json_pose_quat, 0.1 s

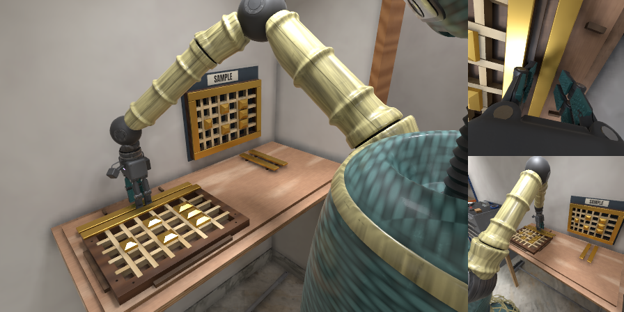R 806 -100 50, 0 0 -100, 98 -22 0, 44. Camera 96 336 533, 55 -73 -41, -81 -59 -3
{"arm": {"position": [0.806, -0.100, 0.050], "rotation": [0.002, 0.782, 0.624, 0.000], "gripper": 0.044}}

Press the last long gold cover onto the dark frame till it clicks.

{"arm": {"position": [0.806, -0.100, 0.045], "rotation": [0.002, 0.783, 0.623, 0.000]}}
